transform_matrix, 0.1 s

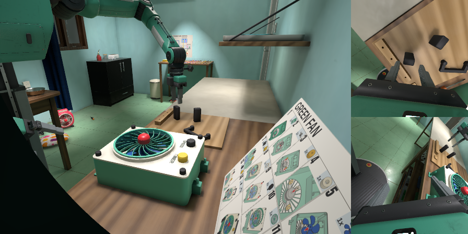R 268 -3 863, -13 81 -57, 60 52 61, 110. L 369 555 875, 1 0 -100, 90 -43 1, 50. Base. Camera 894 -203 1153, -53 76 -37, 82 57 -1
right matrix: -0.792 0.596 -0.134 0.268 0.257 0.524 0.812 -0.003 0.554 0.608 -0.568 0.863; gripper: 0.110
left matrix: 0.428 0.904 0.014 0.369 0.904 -0.428 -0.005 0.555 0.002 0.014 -1.000 0.875; gripper: 0.050
base: 0.000 0.000 0.000

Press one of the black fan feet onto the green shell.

right matrix: -0.791 0.597 -0.134 0.268 0.257 0.524 0.812 -0.003 0.555 0.608 -0.568 0.863
left matrix: 0.430 0.903 0.012 0.369 0.903 -0.430 -0.004 0.556 0.002 0.013 -1.000 0.875
